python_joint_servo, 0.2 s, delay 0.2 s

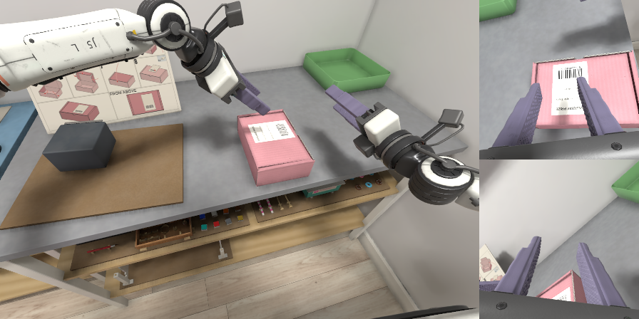R joints 17 80 -42 129 -34 -38 -22, 550 -304 976, 99 16 -6, 5 -62 -79, 50. L joints 97 14 -93 76 -76 47 -23, 578 -122 972, 25 -64 -72, -97 -20 -15, 50. Torso joints 297. Base. Head -9 49. Camera 147 -11 1264, 65 -10 -75, -15 -99 0
right.servo_j([0.298, 1.404, -0.733, 2.255, -0.596, -0.665, -0.377])
right.gripper.move(0.050)
left.servo_j([1.691, 0.250, -1.631, 1.328, -1.330, 0.814, -0.399])
left.gripper.move(0.050)
torso.move(0.297)
base.move(0.000, 0.000, 0.000)
head.move(-0.149, 0.850)

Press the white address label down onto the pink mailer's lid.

right.servo_j([0.298, 1.403, -0.733, 2.255, -0.594, -0.667, -0.380])
left.servo_j([1.690, 0.255, -1.626, 1.327, -1.321, 0.827, -0.411])
